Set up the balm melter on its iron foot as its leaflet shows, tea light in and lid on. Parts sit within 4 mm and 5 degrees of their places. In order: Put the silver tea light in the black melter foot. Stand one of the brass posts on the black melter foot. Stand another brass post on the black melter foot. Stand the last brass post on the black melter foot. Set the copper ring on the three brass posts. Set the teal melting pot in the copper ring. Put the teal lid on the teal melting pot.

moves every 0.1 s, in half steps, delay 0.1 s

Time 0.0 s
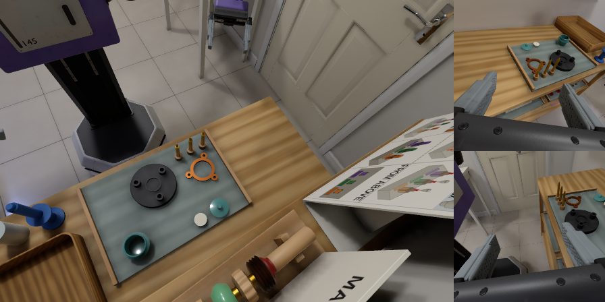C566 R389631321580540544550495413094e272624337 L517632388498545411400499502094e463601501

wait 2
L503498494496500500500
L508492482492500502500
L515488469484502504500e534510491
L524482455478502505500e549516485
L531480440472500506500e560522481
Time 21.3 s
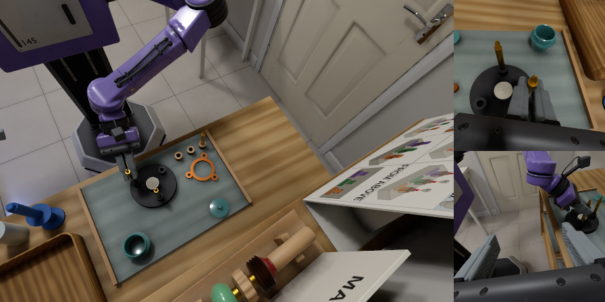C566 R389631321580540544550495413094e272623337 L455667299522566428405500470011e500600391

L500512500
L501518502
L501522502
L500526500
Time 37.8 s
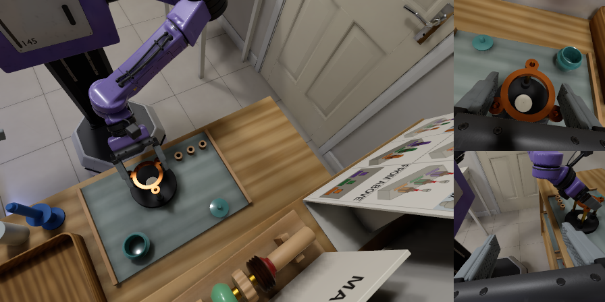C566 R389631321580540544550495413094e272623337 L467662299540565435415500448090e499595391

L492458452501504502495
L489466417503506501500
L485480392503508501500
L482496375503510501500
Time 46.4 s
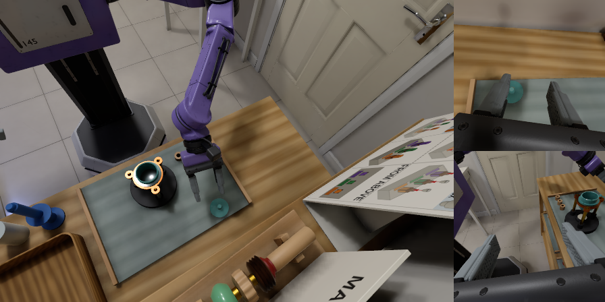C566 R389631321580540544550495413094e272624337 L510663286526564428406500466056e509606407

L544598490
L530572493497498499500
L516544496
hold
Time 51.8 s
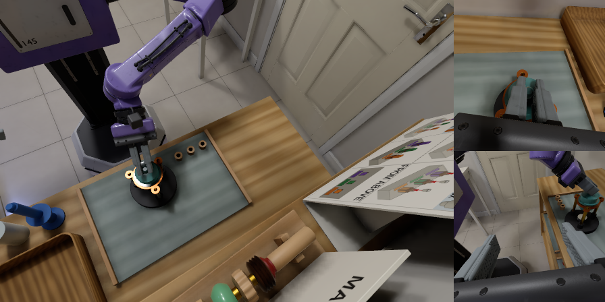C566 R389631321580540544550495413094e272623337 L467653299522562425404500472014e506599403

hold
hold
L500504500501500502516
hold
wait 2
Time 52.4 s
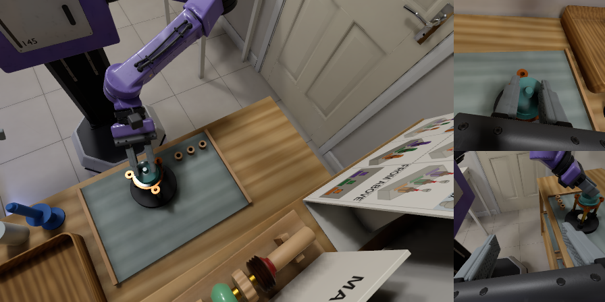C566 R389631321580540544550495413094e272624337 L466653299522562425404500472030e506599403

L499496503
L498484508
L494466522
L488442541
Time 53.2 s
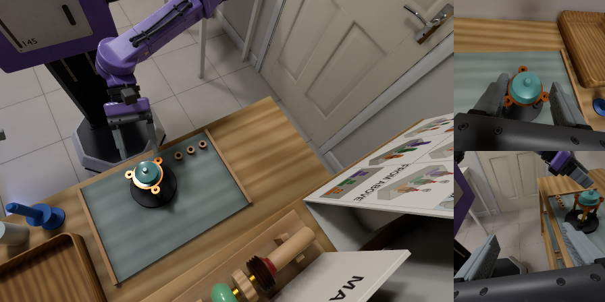C566 R389631321580540544550495414094e272624337 L464641308522562425404499472072e508594409

L474424582
L480442563
L488462541
L494480522
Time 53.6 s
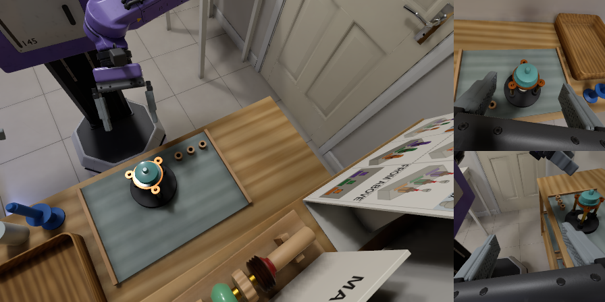C566 R389631321580540544550495414094e272624337 L460630321522562425404500472094e508589419

L498492508500500500500
hold
hold
hold
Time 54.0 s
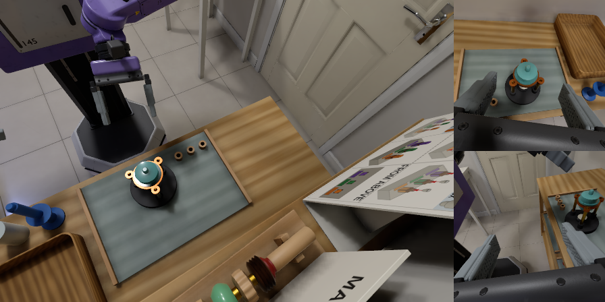C566 R389631321580540544550495413094e272624337 L460629322522562425404500472094e508588421

hold
hold
hold
hold
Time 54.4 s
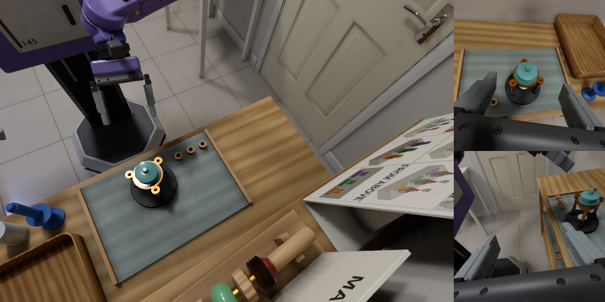C566 R389631321580540544550495413094e272624337 L460629322522562425404500472094e508588421

hold
hold
hold
hold
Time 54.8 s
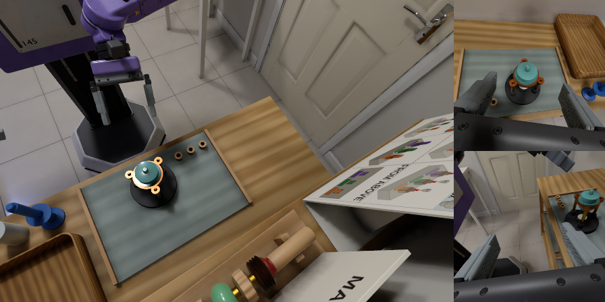C566 R389631321580540544550495413094e272624337 L460629322522562425404500472094e508588421

done
